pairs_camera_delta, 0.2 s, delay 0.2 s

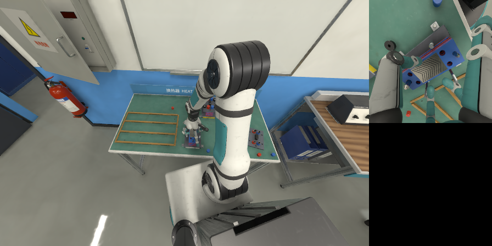R 56 57 864, 4 58 81, -100 -3 7, 57, tips 0 -41 143, 112 -36 130, 20 28 135, -20 28 136, -111 -36 130. Base. Camera 828, 0 -58 -82

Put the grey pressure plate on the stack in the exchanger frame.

position x=+47 y=-15 z=-23 rotation rx=+0.1 ry=+0.3 rz=+1.3 grip=-16 thumb thumb_x=+0 thumb_y=+7 thumb_z=-3 index index_x=-1 index_y=+0 index_z=+1 middle middle_x=-5 middle_y=-7 middle_z=-4 ring ring_x=+5 ring_y=-7 ring_z=-4 little little_x=+0 little_y=-1 little_z=+0 | base forward=+0 left=+0 turn_left=+0.0
